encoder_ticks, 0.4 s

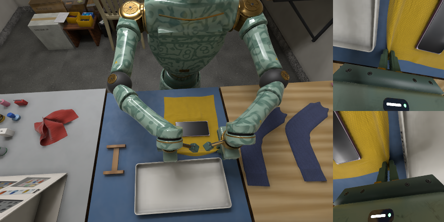R joints 93 12 -70 62 113 -122 -3, 642 -93 813, -1 0 -100, 100 3 -1, 7. L joints 91 17 -68 68 112 -124 2, 636 116 813, 1 0 -100, -100 -3 -1, 7. Torso joints 177. Base. Camera 781 -92 1453, -46 -2 -89, 1 100 -2
3107,2184,1249,2749,3335,655,2013,7,3083,2238,1275,2825,3327,637,2070,7,177,0,0,2048

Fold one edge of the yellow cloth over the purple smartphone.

3102,2196,1245,2775,3339,654,2027,7,3077,2249,1271,2849,3329,639,2083,7,176,0,0,2048
